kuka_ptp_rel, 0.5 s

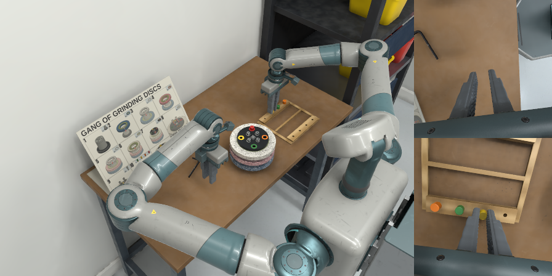R joints 106 65 -116 99 -85 78 36, 573 -475 39, 0 0 -100, 8 100 0, 14. L joints 96 23 -83 115 98 -96 -1, 493 39 147, 0 0 -100, -100 7 0, 22. Torso joints 659. Base. Camera -75 694 1275, 45 -51 -73, -77 -64 -2

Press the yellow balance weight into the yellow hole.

R: PTP_REL {A1 4.80, A2 -1.63, A3 3.51, A4 4.09, A5 3.24, A6 6.50, A7 2.86}
R: GRIP(0.0)
L: PTP_REL {A1 -0.01, A2 0.05, A3 0.01, A4 0.02, A5 0.00, A6 0.01, A7 -0.03}
